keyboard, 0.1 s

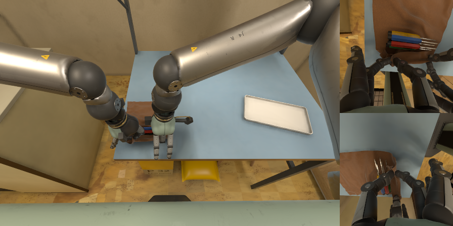R -34 528 261, -11 99 1, 13 2 -99, 0, tips 0 -13 145, 23 78 146, 0 4 146, -23 78 146. L -131 522 256, 12 99 12, 98 -13 13, 0, tips 0 0 143, 23 -84 143, 0 -16 145, -23 -86 142. Base. Camera 576, 0 82 57, 100 0 0

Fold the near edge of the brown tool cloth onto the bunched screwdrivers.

R> r2 w3 L> r3 w3
